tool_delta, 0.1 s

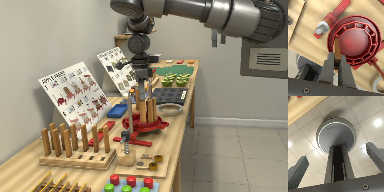R 318 146 1217, 0 100 0, 53 0 85, 110. L -23 325 1062, 0 100 0, -12 0 99, 9. Base. Camera 511, -1 29 96, 100 5 0

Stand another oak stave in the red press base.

R500500500 L500500506500500500491 B500500500
